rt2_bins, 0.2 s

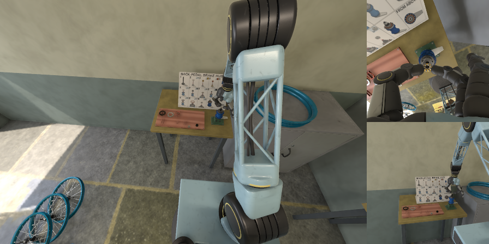R 715 -14 157, 9 -5 -99, -52 -85 0, 15, tips 0 -21 158, 30 100 174, 0 17 160, -30 100 173. Camera 15 209 867, 60 5 -79, 8 -100 0

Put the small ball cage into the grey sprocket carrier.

0 128 128 118 128 128 128 255 128 128 128 128 128 128 128 128 128 128 128 128
